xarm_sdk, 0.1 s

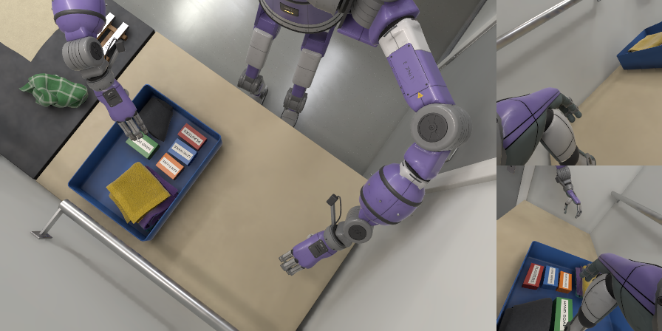R 457 -278 180, 4 4 -100, 60 80 5, 96, tips 15 -11 124, 21 104 125, 4 105 126, -13 105 121. L 620 270 126, 22 -14 -97, -81 52 -26, 66, tips 15 -6 124, 21 -87 125, 4 -87 125, -13 -87 122. Base. Camera 615 128 1302, -14 -6 -99, -40 92 0
right.set_servo_cartesian([457.1, -278.0, 180.1, 176.9, 0.6, 143.3])
right.set_gripper_position(850)
right.move_thumb(15.2, -10.6, 123.5)
right.move_index(20.5, 103.9, 124.8)
right.move_middle(4.2, 105.0, 125.6)
right.move_ring(-13.0, 105.4, 121.4)
left.set_servo_cartesian([620.0, 269.5, 126.4, -165.1, -0.1, -122.6])
left.set_gripper_position(586)
left.move_thumb(14.7, -6.2, 124.3)
left.move_index(21.4, -87.4, 125.5)
left.move_middle(4.3, -87.3, 124.9)
left.move_ring(-12.8, -87.5, 121.5)
base.move(0.0, 0.0, 0.0)

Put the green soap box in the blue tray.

right.set_servo_cartesian([440.7, -281.6, 195.1, 175.1, 0.4, 135.3])
right.move_thumb(15.2, -10.6, 123.8)
right.move_index(20.5, 103.9, 125.0)
right.move_middle(4.2, 105.2, 125.6)
right.move_ring(-12.9, 105.4, 121.4)
left.set_servo_cartesian([619.8, 269.5, 126.3, -165.1, 0.0, -122.6])
left.set_gripper_position(590)
left.move_thumb(14.8, -5.7, 124.3)
left.move_index(21.4, -87.5, 125.5)
left.move_ring(-12.8, -87.6, 121.6)
base.move(-0.2, 0.0, 0.0)
